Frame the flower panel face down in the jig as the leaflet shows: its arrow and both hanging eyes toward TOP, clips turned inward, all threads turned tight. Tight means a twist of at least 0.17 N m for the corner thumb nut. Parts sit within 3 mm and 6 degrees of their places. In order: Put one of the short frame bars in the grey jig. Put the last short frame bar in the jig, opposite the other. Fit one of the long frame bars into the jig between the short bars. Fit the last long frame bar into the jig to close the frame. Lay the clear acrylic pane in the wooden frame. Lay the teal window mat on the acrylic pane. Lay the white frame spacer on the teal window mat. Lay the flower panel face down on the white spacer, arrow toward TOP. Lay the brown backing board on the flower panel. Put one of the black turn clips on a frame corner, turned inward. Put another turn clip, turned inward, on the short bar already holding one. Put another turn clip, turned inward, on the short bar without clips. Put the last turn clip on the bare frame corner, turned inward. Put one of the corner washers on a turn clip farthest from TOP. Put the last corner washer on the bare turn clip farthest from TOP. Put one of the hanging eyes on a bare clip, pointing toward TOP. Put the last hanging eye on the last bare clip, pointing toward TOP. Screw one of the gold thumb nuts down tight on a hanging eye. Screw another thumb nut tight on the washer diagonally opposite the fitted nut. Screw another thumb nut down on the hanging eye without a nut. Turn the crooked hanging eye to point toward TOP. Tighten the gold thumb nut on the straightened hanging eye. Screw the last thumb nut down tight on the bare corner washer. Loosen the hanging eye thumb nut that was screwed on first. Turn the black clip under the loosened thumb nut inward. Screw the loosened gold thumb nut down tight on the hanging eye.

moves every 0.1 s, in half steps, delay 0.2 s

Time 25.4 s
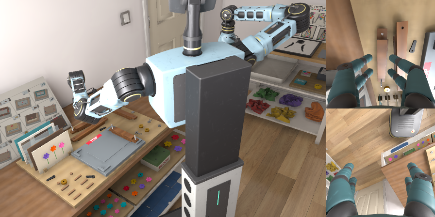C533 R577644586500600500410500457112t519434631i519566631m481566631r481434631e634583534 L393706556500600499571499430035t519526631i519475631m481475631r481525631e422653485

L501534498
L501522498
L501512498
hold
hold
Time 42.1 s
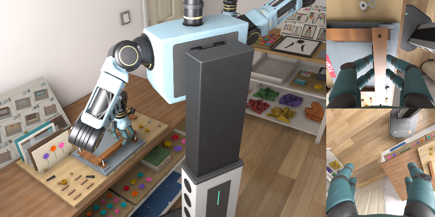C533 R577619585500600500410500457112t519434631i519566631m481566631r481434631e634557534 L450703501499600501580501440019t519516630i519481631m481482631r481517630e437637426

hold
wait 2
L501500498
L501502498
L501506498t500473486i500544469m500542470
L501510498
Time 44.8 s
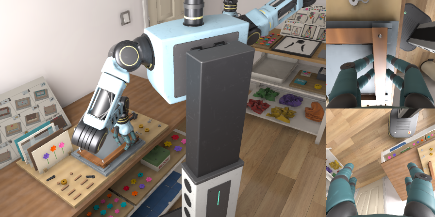C533 R577619585500600500410500457112t519434631i519566631m481566631r481434631e634557534 L452710500500600500579500439019t519516630i519481631m481482630r481517630e439638427

L504504495
L503506497
L501508498t500474487
L498508499
hold
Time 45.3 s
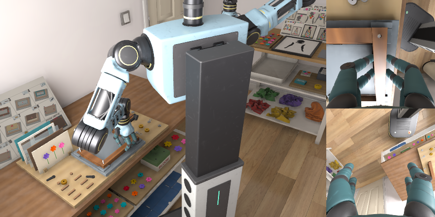C533 R577619585500600500410500457112t519434631i519566631m481566631r481434631e634557534 L452711500499600501579502439019t519516630i519481631m481482630r481517630e440638426

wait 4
L498500499
hold
hold
L499492497
L499484497
L499476497
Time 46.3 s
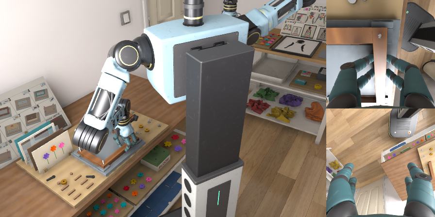C533 R577619585500600500410500457112t519434631i519566631m481566631r481434631e634557534 L452712500499600501579501439019t519517630i519481631m481482630r481517630e440638426

L501476498
L500482500
hold
hold
hold
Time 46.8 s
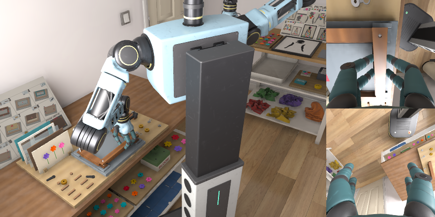C533 R577619585500600500410500457112t519434631i519566631m481566631r481434631e634557534 L452708500499600501579501439019t519517630i519482631m481482630r481517630e439637426

L501500498
L499502497494500498500
L499506496489500494500
L499508497489500494500
L501508498493500496500
L502506501
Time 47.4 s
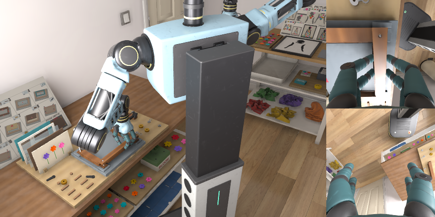C533 R577619585500600500410500457112t519434631i519566631m481566631r481434631e634557534 L452708500501600497579498439019t519517630i519482631m481482630r481517630e439638427

hold
L502502501503500499500
L500502500505500497500
L498500499
L496500501
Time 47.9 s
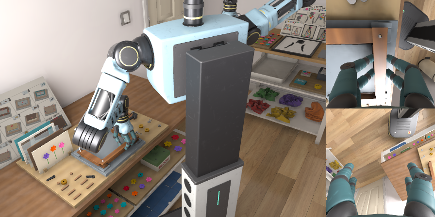C533 R577619585500600500410500457112t519434631i519566631m481566631r481434631e634557534 L452710500502600496579495439019t519517630i519482631m481482630r481517630e439639428

L496498501501500503500
L496500501503500505500
L496502501504500508500
L496504499506500508500
L499504496
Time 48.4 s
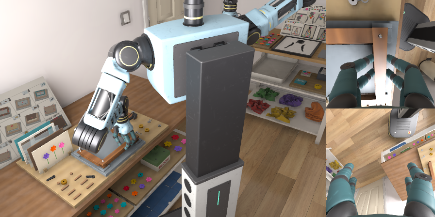C533 R577619585500600500410500457112t519434631i519566631m481566631r481434631e634557534 L452710500501600498579498439019t519517630i519482631m481482630r481517630e439639427

L502504494
L502504494
L501506496
L501508498
L498510499
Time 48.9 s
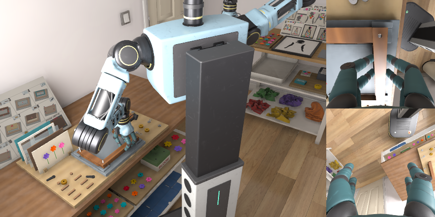C533 R577619585500600500410500457112t519434631i519566631m481566631r481434631e634557534 L452711500499600500579501439019t519517630i519482631m481482630r481517630e440638426

hold
hold
hold
L498492499
L498484499
L500476500
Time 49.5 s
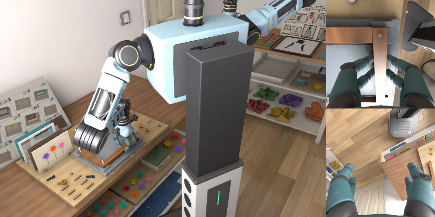C533 R577619585500600500410500457112t519434631i519566631m481566631r481434631e634557534 L452712500499600500579501439019t519517630i519482631m481482630r481517630e440638427

L501476498
L501482498
hold
hold
hold
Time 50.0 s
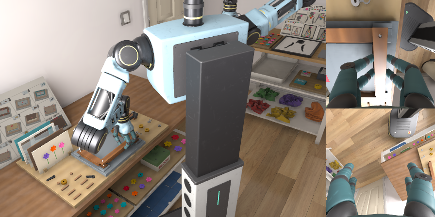C533 R577619585500600500410500457112t519434631i519566631m481566631r481434631e634557534 L452708500499600500579501439019t519517630i519482631m481482630r481517630e439638426

L499500497498500499500
L499502497495500496500
L499506497490500492500
L501508498
L501508498
L503506499
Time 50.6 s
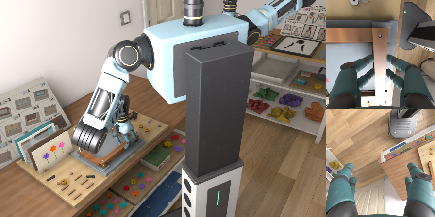C533 R577619585500600500410500457112t519434631i519566631m481566631r481434631e634557534 L452708500501600497579498439019t519517630i519482631m481482630r481517630e439638427

L502504501
L502502501503500499500
L500500500503498497500
L498500499
L496498501t500474488i500543468
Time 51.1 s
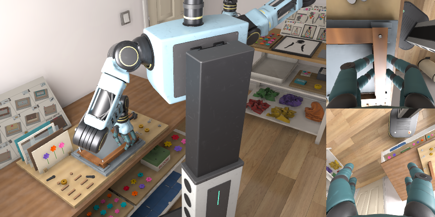C533 R577619585500600500410500457112t519434631i519566631m481566631r481434631e634557534 L452710500503600496579495439019t519517630i519482631m481482630r481517630e439639428

L494500500501500503500
L496500501504500506500
L496502499506500506500
L496504499506500506500
L499504496
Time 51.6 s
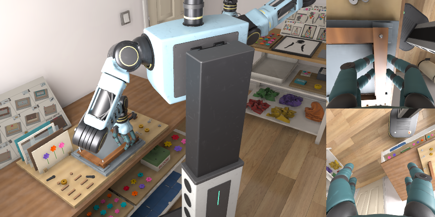C533 R577619585500600500410500457112t519434631i519566631m481566631r481434631e634557534 L452710500503600497580496440019t519517631i519482630m481483630r481518630e439639428

L504504495
L504504495
L503506497
L499508497
L498508499
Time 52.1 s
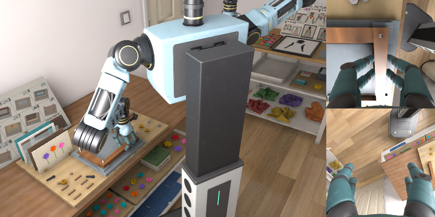C533 R577619585500600500410500457112t519434631i519566631m481566631r481434631e634557534 L452711500500600500580500440019t519518631i519483630m481483630r481518630e440638426

L498506499
Lt500473487i500542470m500541472r500459472
hold
hold
L499492497
L499484497
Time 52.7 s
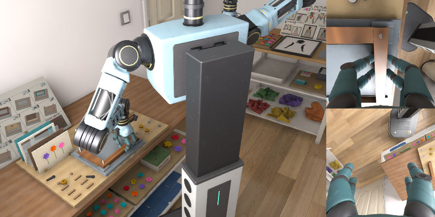C533 R577619585500600500410500457112t519434631i519566631m481566631r481434631e634557534 L452712500500600500580500440019t519518631i519483630m481483630r481518630e440639427

L501476498
L501476498
hold
L498492499
hold
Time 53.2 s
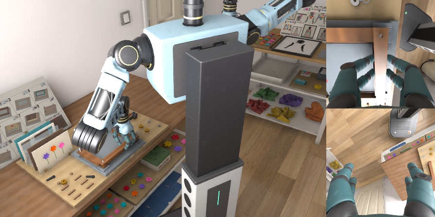C533 R577619585500600500410500457112t519434631i519566631m481566631r481434631e634557534 L452708500500600500580500440019t519518631i519483630m481483630r481518630e440638426

hold
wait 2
L501502498493500496500
L499504497486500491500
L499508497486500491500
L498508499
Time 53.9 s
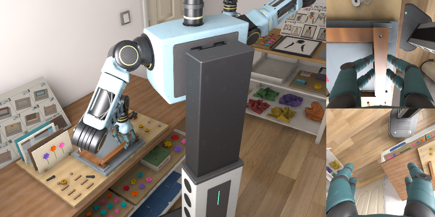C533 R577619585500600500410500457112t519434631i519566631m481566631r481434631e634557534 L452708500500600499580499440019t519518631i519483630m481483630r481518630e439638426

L500506500
L502504501501500498500
L502502501503500499500
L502502501505500497500
L498500499
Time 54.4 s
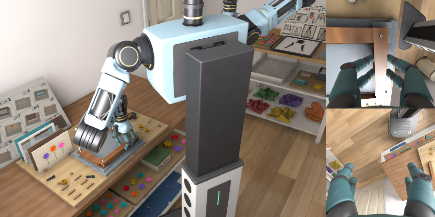C533 R577619585500600500410500457112t519434631i519566631m481566631r481434631e634557534 L452709500505600493580492440019t519518631i519483630m481483630r481518630e439640429

L496500501
L494498500501500503500
L494498500503500505500
L496502501504500506500
L496504499506500506500
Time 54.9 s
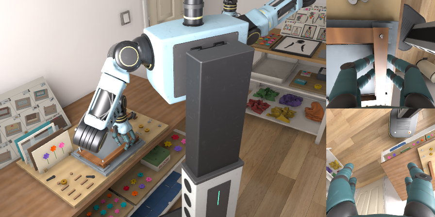C533 R577619585500600500410500457112t519434631i519566631m481566631r481434631e634557534 L452710500506600495580493440019t519518631i519483630m481483630r481518630e439639429

L499504497e496494494
L502504494
L501504496
L501506496
L501508498
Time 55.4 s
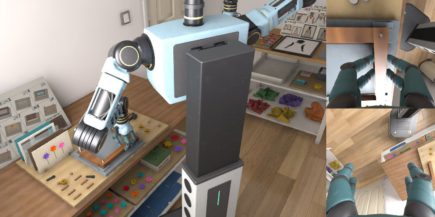C533 R577619585500600500410500457112t519434631i519566631m481566631r481434631e634557534 L452710500502600498580497440019t519518631i519483630m481483630r481518630e439638427

L500508500
L498506499
hold
hold
Lt500477490i500535479m500534480r500465479
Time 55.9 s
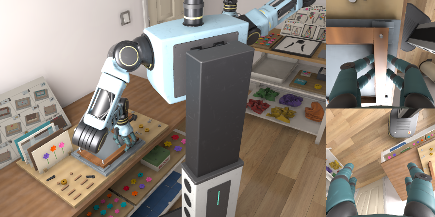C533 R577619585500600500410500457112t519434631i519566631m481566631r481434631e634557534 L452712500502600498580497440019t519518631i519483630m481483630r481518630e439639428

Lt500491497i500515494m500514494r500485494
Lt500501500i500499500m500499500r500501500
Lt500503500i500497500m500497500r500503500
Lt500504500i500495500m500495500r500504500
Lt500506500i500493500m500493500r500506500
Lt500506500i500495501m500495501
Lt500503500
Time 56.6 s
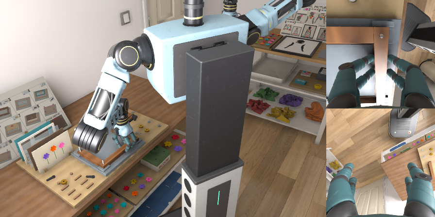C533 R577619585500600500410500457112t519434631i519566631m481566631r481434631e634557534 L451712500502600498580497440027t519522631i519478630m481479630r481522631e439639428

hold
Li500499500
Li500499500
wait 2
L501494498i500499500m500499500
L501486498
L500470500500506500500
L499454504500514500500
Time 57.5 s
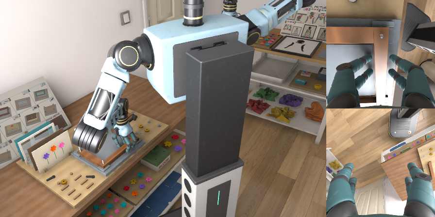C533 R577619585500600500410500457112t519434631i519566631m481566631r481434631e634557534 L451712500502600498580497440036t519526631i519474631m481474631r481526631e439639428

L497444520500530500500
L494446542500546500500
L490458575502560501500
L487474601502570501500
L484486623502576501500
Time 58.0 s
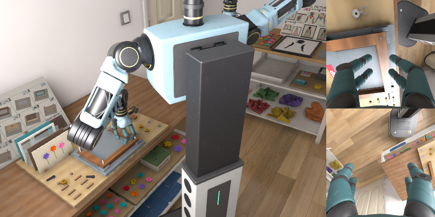C533 R577619585500600500410500457112t519434631i519566631m481566631r481434631e634557534 L451702505501600498566498425036t519526631i519474631m481474631r481526631e435638430

L484494636502578501500
L482496642502578501500
L482496642503578499500
L483496640503578499500
L483498640503578499500
